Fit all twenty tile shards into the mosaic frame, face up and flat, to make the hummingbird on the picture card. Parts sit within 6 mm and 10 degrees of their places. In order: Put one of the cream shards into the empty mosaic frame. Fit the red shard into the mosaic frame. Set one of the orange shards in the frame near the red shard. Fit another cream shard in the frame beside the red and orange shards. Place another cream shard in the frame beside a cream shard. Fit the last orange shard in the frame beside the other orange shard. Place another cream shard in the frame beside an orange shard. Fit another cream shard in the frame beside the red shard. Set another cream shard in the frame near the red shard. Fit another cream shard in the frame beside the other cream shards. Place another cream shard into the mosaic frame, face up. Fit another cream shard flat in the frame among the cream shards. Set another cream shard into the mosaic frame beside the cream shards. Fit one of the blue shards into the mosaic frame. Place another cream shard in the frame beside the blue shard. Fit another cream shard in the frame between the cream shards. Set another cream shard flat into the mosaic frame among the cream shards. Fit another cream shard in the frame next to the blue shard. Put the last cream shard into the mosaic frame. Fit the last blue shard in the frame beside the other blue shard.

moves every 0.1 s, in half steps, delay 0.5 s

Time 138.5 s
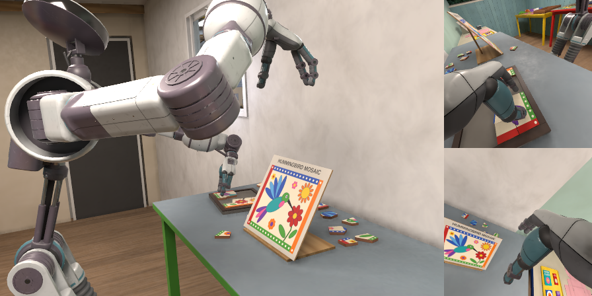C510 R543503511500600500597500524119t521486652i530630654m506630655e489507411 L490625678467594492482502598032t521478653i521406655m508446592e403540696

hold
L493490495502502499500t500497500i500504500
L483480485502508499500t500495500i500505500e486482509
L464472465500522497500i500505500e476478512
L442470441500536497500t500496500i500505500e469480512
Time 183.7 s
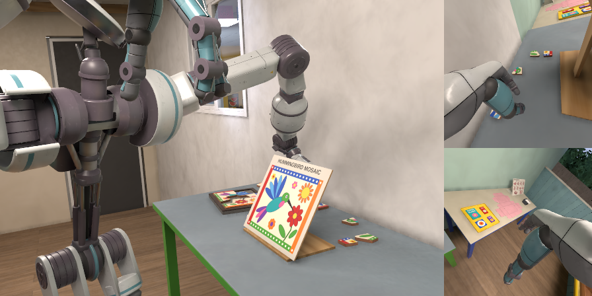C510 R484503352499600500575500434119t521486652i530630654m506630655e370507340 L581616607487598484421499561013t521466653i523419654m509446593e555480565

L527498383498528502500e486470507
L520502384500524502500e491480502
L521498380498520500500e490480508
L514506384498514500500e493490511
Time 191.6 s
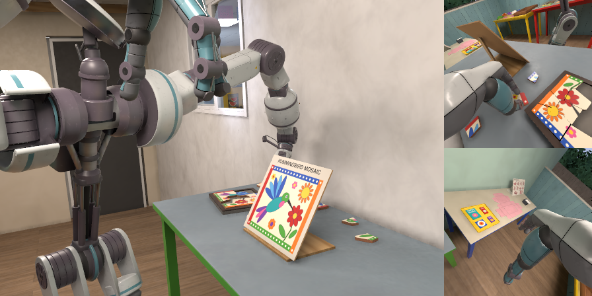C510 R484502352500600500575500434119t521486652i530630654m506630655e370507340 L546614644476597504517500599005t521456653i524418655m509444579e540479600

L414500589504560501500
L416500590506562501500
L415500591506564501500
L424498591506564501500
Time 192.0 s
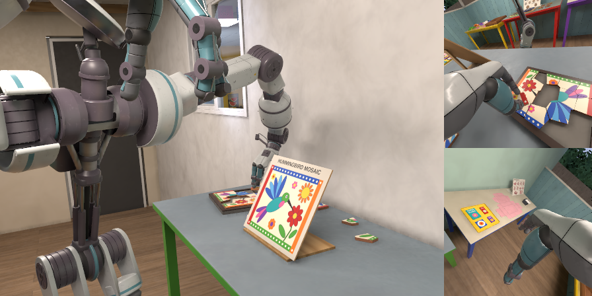C510 R484502352500600500575500434119t521486652i530630654m506630655e370507340 L527614668479597513551500586005t521456653i524418655m509444579e539484606

L453498580506558501500
L494498562506550501500
L553502527504532501500
L598508494e519510478
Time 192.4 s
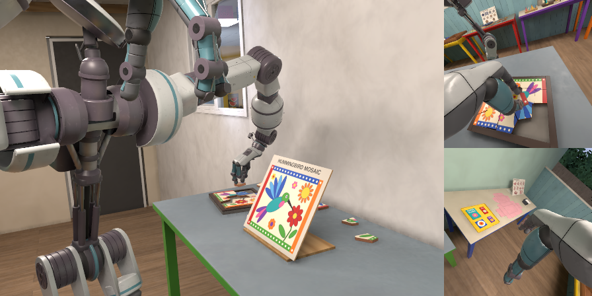C510 R484503352500600500575500434119t521486652i530630654m506630655e370507340 L509614688487596523583499556005t521456653i524418655m509444579e538485607

L605516481
L584526482t502489497i501511497
L556532490t502487496i501513496
L532532495t501493498i500508498
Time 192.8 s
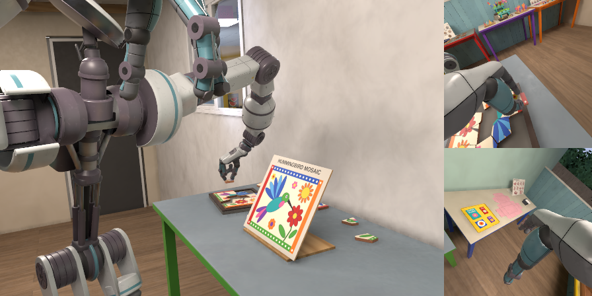C510 R483502352500600500575500434119t521486652i530630654m506630655e370507340 L502614702495596527597498523005t521456653i524418655m509444579e537485608

L513526499
L502518498i501506498
hold
hold
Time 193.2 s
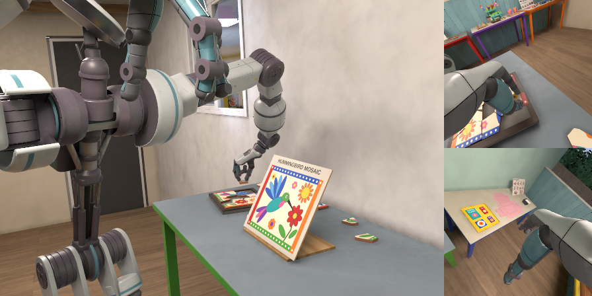C510 R484503351499600500575501434119t521486652i530630654m506630655e370507340 L523618700496596529598499518005t521457653i524418655m509444579e540489606

hold
hold
hold
L501500496512500503500
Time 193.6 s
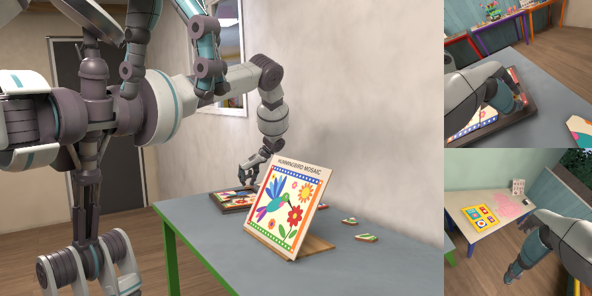C510 R484502352500600500575500434119t521486652i530630654m506630655e370507340 L525623699496596528598498518006t521457653i523418654m509444579e540492607

L504502493523498507500
L504504493519498506500i501508499
L501504496i501507499
L500506500
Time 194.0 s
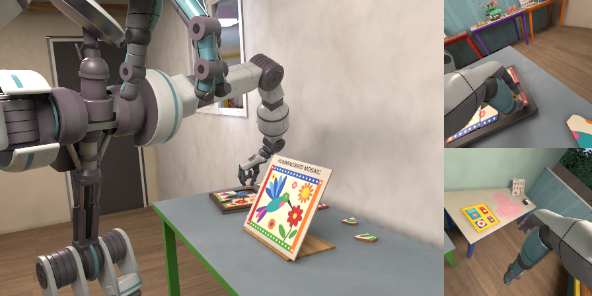C510 R484503352500600500575500434119t521486652i530630654m506630655e370507340 L525623699497596529598498517006t521457653i523418654m509444579e540492607

L498510502
L498510500
L498506498
L498506498
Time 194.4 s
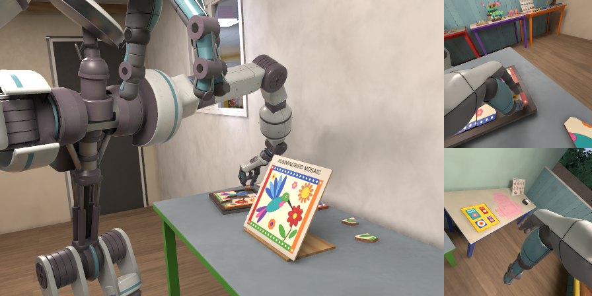C510 R484503352499600500575500434119t521486652i530630654m506630655e370507340 L526623699493592539598499518005t521457653i523418655m509444579e543493603

L498508500
L500508502
L500506502
hold
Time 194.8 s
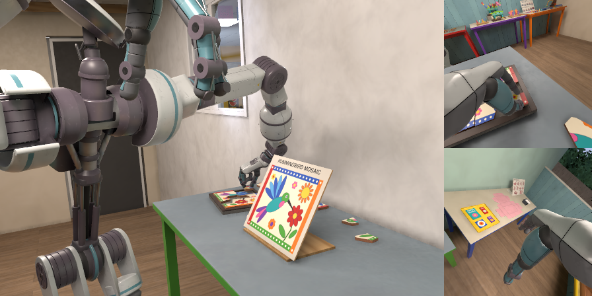C510 R484502352500600500575500434119t521486652i530630654m506630655e370507340 L525625699493592539598499518005t521457653i523418655m509444579e543494604

hold
hold
L500494500
L500490500
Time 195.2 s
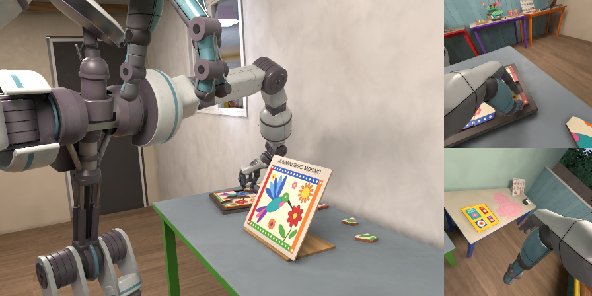C510 R484503352500600500575500434119t521486652i530630654m506630655e370507340 L525626699493592539598499518005t521457653i523418655m509444579e542495604

L500486500
L500486500
L500486500
L500488500
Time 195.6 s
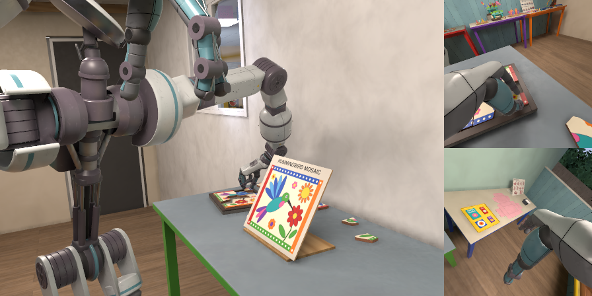C510 R484503352500600500575500434119t521486652i530630654m506630655e370507340 L525627699493592539598499518005t521457653i523418655m509444579e542495604

hold
hold
L500500500
hold
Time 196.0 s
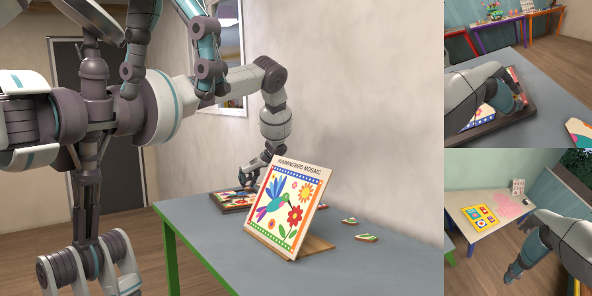C510 R484502352500600500575500434119t521486652i530630654m506630655e370507340 L525624699494592539598499518005t521457653i523418655m509444579e543493603

hold
L499500504490498491500
L497502505479496483500
L495504505485498486500i501508498
L497506503t502491497i501510497
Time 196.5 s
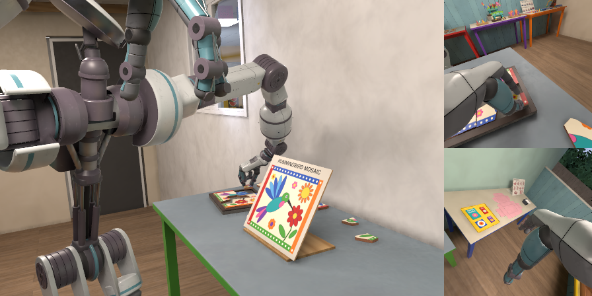C510 R484502352500600500575500434119t521486652i530630654m506630655e370507340 L525623699493592539598499518005t521457653i523418655m509444579e543493603

L500508500498500498500t502492498i501508498
L502508498t501493498i500506498
L500508498
L498506498i501506499
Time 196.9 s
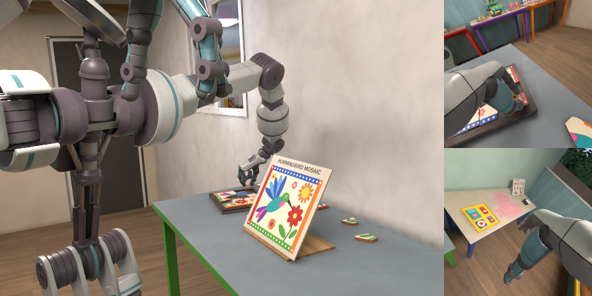C510 R484503352500600500575500434119t521486652i530630654m506630655e370507340 L525623699500595531598494520005t521457653i523418655m509444579e540491606

L496506499
L498506502
L500506502
L502506500
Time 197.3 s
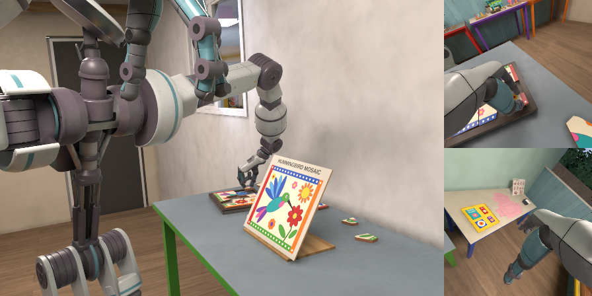C510 R484503352499600500575500434119t521486652i530630654m506630655e370507340 L525625699501595530598493520006t521457653i523418654m509444579e539491608

hold
hold
hold
L500502500t501495498m500500501
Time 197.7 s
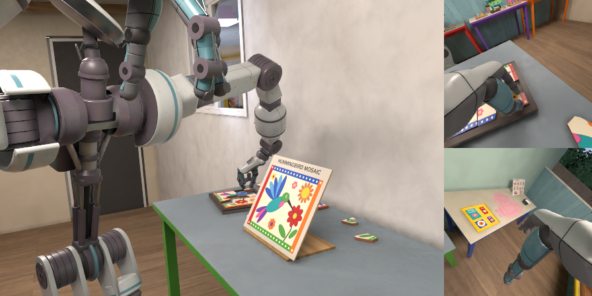C510 R484502352500600500575500434119t521486652i530630654m506630655e370507340 L524626699501595530598492520005t521457653i523418655m509444579e538492609

Lt501502499i500503499m500501506
L500502500t500509501i499499500m500499509
Lt500511501i499497500m500501511
L500496500m500502506
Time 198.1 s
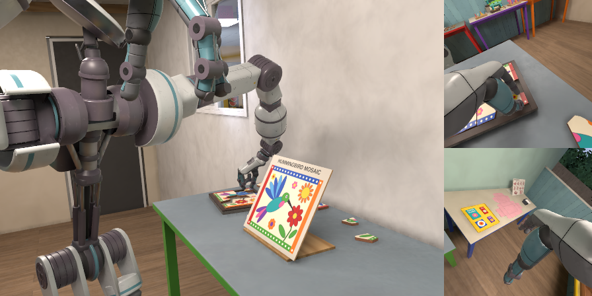C510 R484503352500600500575500434119t521486652i530630654m506630655e370507340 L524627699501595530598492520005t521457653i523418655m509444579e538492609

L498490500m499501505
L500484500
L500482500
L500486500m500500501
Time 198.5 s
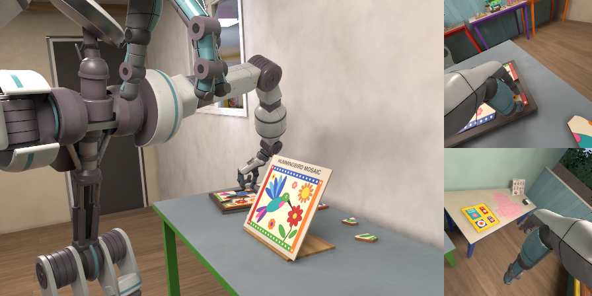C510 R484503352500600500575500434119t521486652i530630654m506630655e370507340 L524627699501595530598492520013t521464653i523418654m509444588e538492609

hold
Li500501500
hold
hold
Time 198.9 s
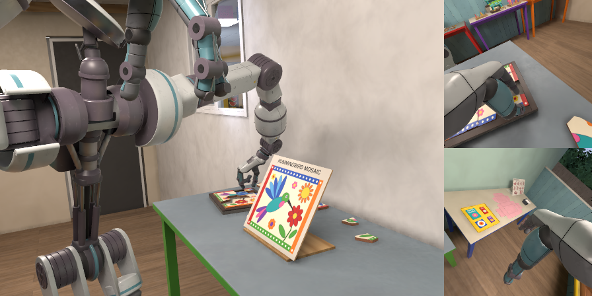C510 R484502352500600500575500434119t521486652i530630654m506630655e370507340 L524625699501595530598492520017t521468653i523415655m508446592e539491608

hold
L497490493t500503500i499497500
L489478483
L476468460i500497500
L468464433500498500500e518448447
L480472409498492502500e519452445
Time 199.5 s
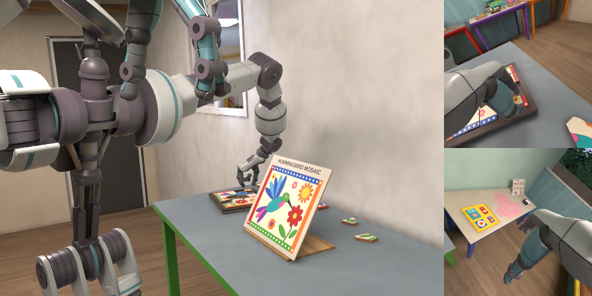C510 R484502352500600500575500434119t521486652i530630654m506630655e370507340 L524624699501595530598492520017t521468653i523416655m508446593e539490608

L501484396496482501500
L533496393494474501500
L554500397492468500500
L565502402490464500500
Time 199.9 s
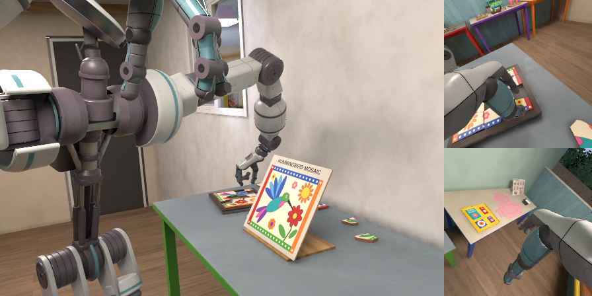C510 R484502352500600500575500434119t521486652i530630654m506630655e370507340 L522620695501595530598492520021t521471653i522413655m508446593e540485604

L569502403488462499500e503492488
L572502402488462497500e505496487
L574500402489464495500
L573500404489464495500
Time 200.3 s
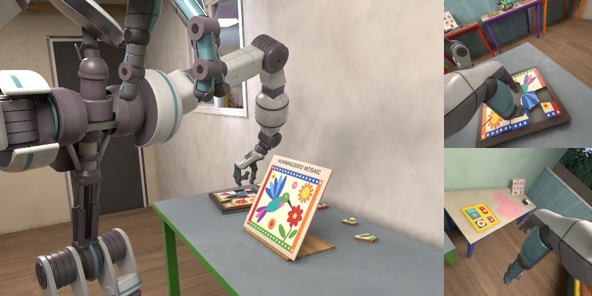C510 R483503351500600500575500434119t521486652i530630654m506630655e370507340 L522616674499596528595492531022t521471653i523412655m508446593e543475593

L573500404489462495500
L573500406491462494500e498492498
L573502406491462494500e499492494
L573502404491462494500e497490495
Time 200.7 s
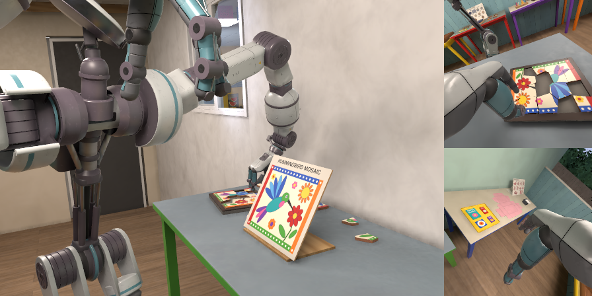C510 R484502352499600500575500434119t521486652i530630654m506630655e370507340 L538616650493598520581494558022t521471653i523412655m508446593e544472588

L574500402492464492500e497490497
L574498402492464490500e494486499
L571500403492462490500e495486497
L569500403494462490500
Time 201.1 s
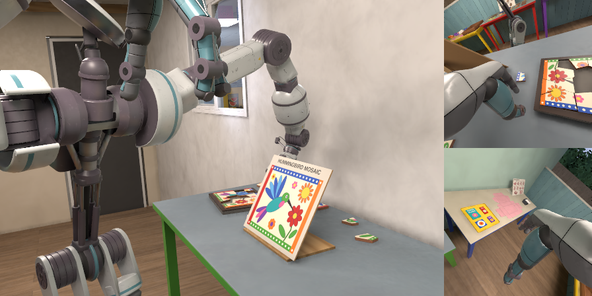C510 R484502352500600500575500434119t521486652i530630654m506630655e370507340 L553616629492599513562495578022t521471653i523412655m508446593e544470586

L571500403494462490500
L571500403494464490500e497488493
L571500403496464491500
L572500402496462489500
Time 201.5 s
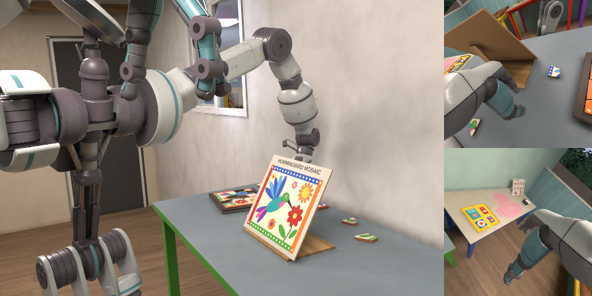C510 R484503352500600500575500434119t521486652i530630654m506630655e370507340 L568616608495600507539496592022t521471653i523412655m508446593e544467584

L570500401496462489500e494488499
L570498401498462489500e497490493
L572498402499464487500e499494494
L569502403499464487500
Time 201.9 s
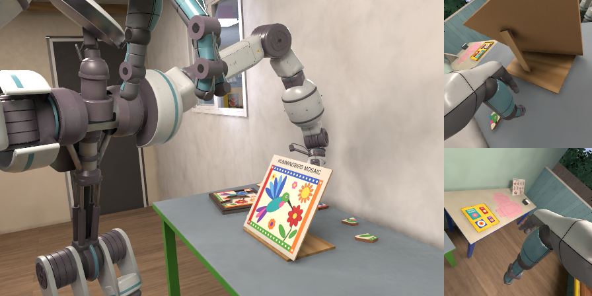C510 R484502352500600500575500434119t521486652i530630654m506630655e370507340 L583616588499600503512497599022t521471653i523412655m508446593e544465582

L567506406500464490500
L559516419500470490500
L548524435500476492500e507534524
L532530458499484494500e506538528
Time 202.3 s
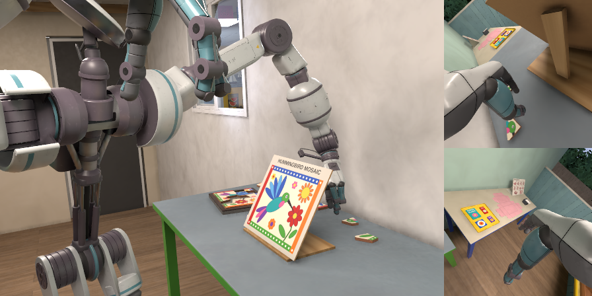C510 R484503352500600500575500434119t521486652i530630654m506630655e370507340 L598616566505600503484498599022t521471653i523412655m508446593e544463579

L522528474499490494500e503536531
L510524490
L505514497
L500510500
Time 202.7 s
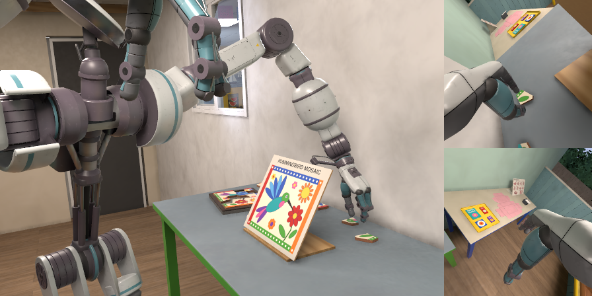C510 R484503352500600500575500434119t521486652i530630654m506630655e370507340 L611619548510599505462499592022t521471653i523412655m508446593e546467580

hold
hold
hold
hold
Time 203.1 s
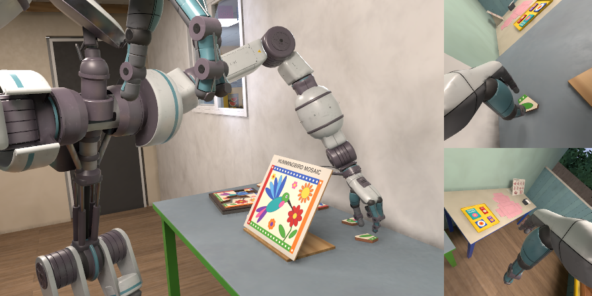C510 R484502352500600500575500434119t521486652i530630654m506630655e370507340 L615624543512599506456499590022t521471653i523412655m508446593e547472582

hold
L500510500500502500500
L500520500
L498526500500502500500
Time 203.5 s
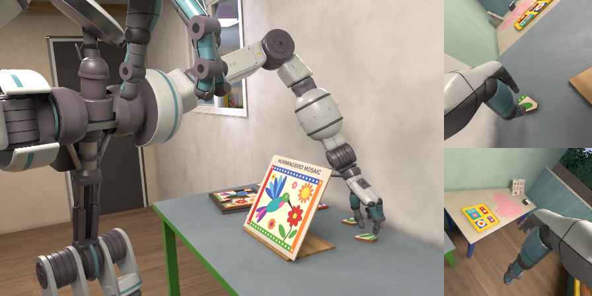C510 R484503352500600500575500434119t521486652i530630654m506630655e370507340 L615625543512599506456500590022t521471653i523412655m508446593e547474584

L500524500500502500500
L500518500
L500510500
L500504498
hold
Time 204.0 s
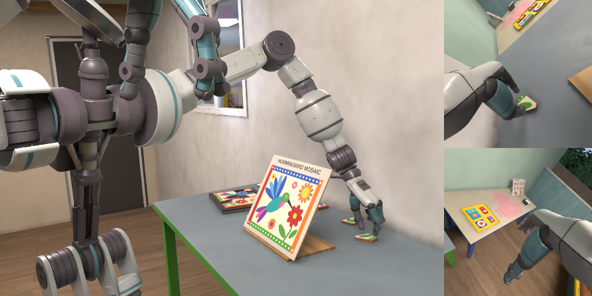C510 R484503352500600500575500434119t521486652i530630654m506630655e370507340 L615628543512599506457500590022t521471653i523412655m508446593e548477585

Lt501500500
hold
hold
Lt501495500i500503500
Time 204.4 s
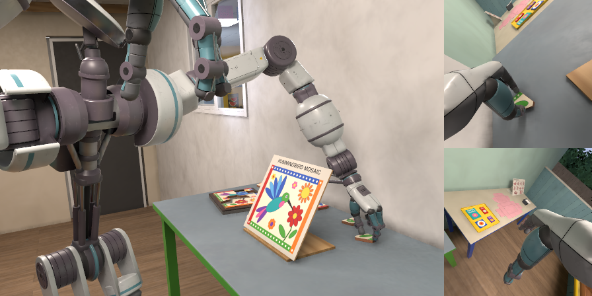C510 R484502352500600500575500434119t521486652i530630654m506630655e370507340 L615631543512599506457500590022t521472653i523412655m508446593e548479585

Li500505500
Lt500495500
L500504500t501494500i500499500
hold
Lt501494500
Lt501494500
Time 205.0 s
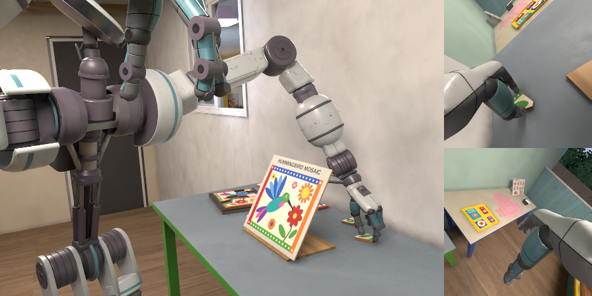C510 R484503352500600500575500434119t521486652i530630654m506630655e370507340 L615631543512599506457500590021t521471653i523413655m508446593e548479585

Lt501493500
Lt501493499
Lt501492499
Lt501493499
Lt502493498i501508499m500500499
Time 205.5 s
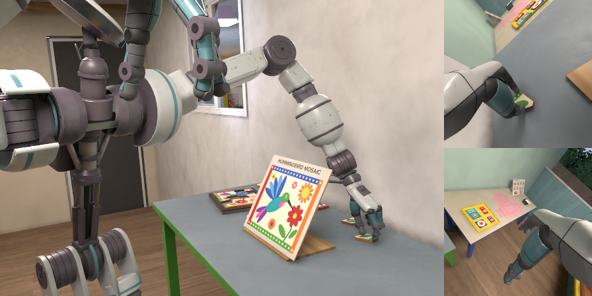C510 R483502352500600500575500434119t521486652i530630654m506630655e370507340 L615631543512599506457499590018t521467654i523413655m508446593e548479585

Lt502487496i502515497m500500496
Lt503481494i503521495
L500502500m500500496
L500494500m500500496
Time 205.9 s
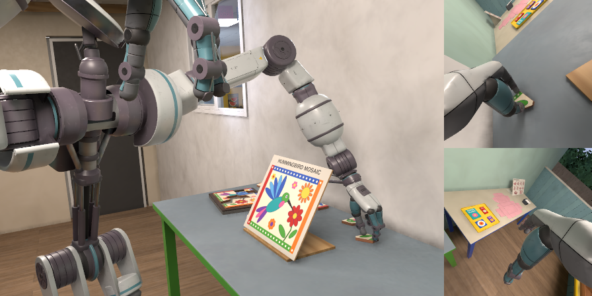C510 R483503352500600500575500434119t521486652i530630654m506630655e370507340 L615631543512599506457499590013t520463654i523412655m508446593e548479585

L500482500m500500496
L500470500m500500496
L500468500
L498472500m500500496
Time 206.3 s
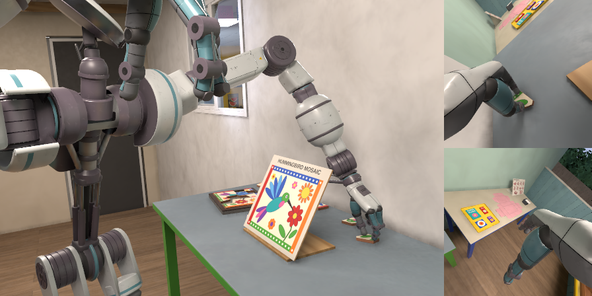C510 R483502352500600500575500434119t521486652i530630654m506630655e370507340 L615631543513599506457500590011t520462653i523416654m508446589e548479586

L498482502
Lm500500496
hold
Lm500499498
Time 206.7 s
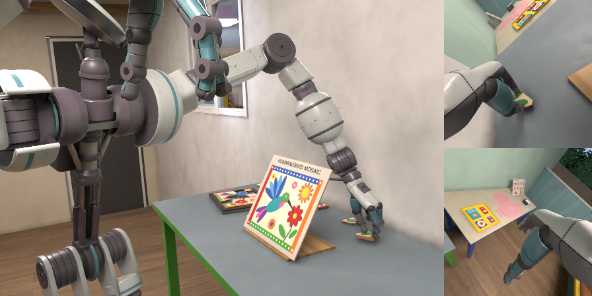C510 R484502352500600500575500434119t521486652i530630654m506630655e370507340 L615627543513599506457500590011t520462653i523416655m509446585e547476585

hold
hold
Le492510527
L500500498e485518546
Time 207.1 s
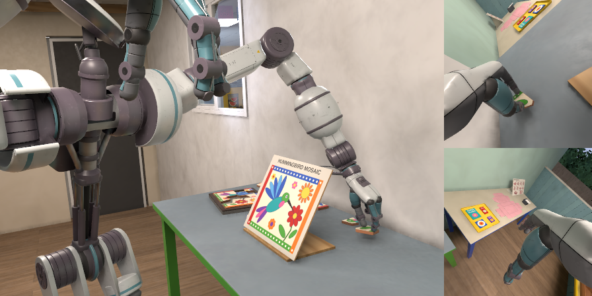C510 R484502352500600500575500434119t521486652i530630654m506630655e370507340 L615623543513599506457500590011t520462653i523416655m509446581e546472584

Le485520546
Le487518540
Le488518536
Le489518532
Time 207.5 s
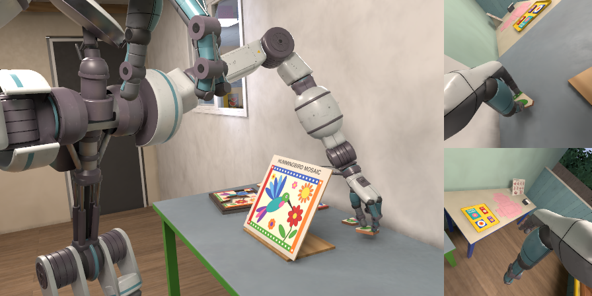C510 R484503352500600500575500434119t521486652i530630654m506630655e370507340 L615623543512599506457500591011t520462653i523416655m509445579e546473586

Le489516528
L503492495
L508486492e498496502
L521474478
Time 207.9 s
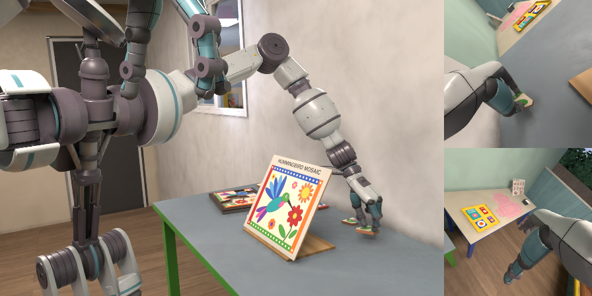C510 R484502352500600500575500434119t521486652i530630654m506630655e370507340 L615623543513599506457500590011t520462653i523416655m509445579e544476593

L538458457
L540440452500492500500
L526428467502478500500
L501420496502464500500
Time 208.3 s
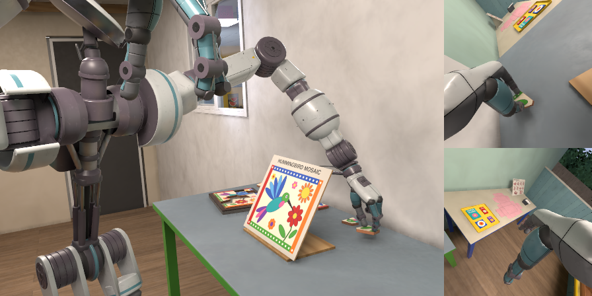C510 R484502352500600500575500434119t521486652i530630654m506630655e370507340 L616622542512599506457500590011t520462653i523416655m509445579e542478598

L474420523500458500500
L459422538500456498500
L455422543500454498500
L455420545502454500500
